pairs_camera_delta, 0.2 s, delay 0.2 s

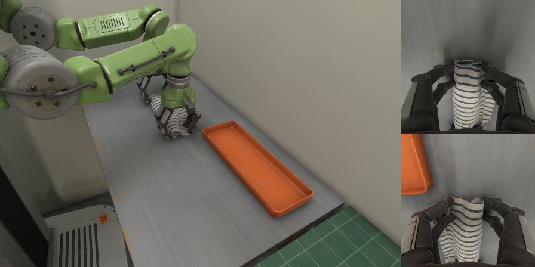R -69 -13 715, -8 79 61, -88 23 -40, 51, tips 18 -33 147, 18 34 147, -18 35 147, -18 -35 147. L -159 -136 857, -7 79 61, 88 -23 40, 49, tips 18 32 147, 18 -33 147, -18 -33 147, -18 34 147. Base. Camera 448, 7 -79 -61

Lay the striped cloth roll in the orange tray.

R: position x=+0 y=+0 z=+0 rotation rx=-0.1 ry=-0.1 rz=+0.1 grip=-14 thumb thumb_x=+0 thumb_y=+8 thumb_z=+0 index index_x=+0 index_y=-8 index_z=+0 middle middle_x=+0 middle_y=-9 middle_z=+0 ring ring_x=+0 ring_y=+7 ring_z=+0 | L: position x=+0 y=+0 z=+0 grip=-15 thumb thumb_x=+0 thumb_y=-9 thumb_z=+0 index index_x=+0 index_y=+8 index_z=+0 middle middle_x=+0 middle_y=+8 middle_z=+0 ring ring_x=+0 ring_y=-8 ring_z=+0 | base forward=+0 left=+0 turn_left=+0.0
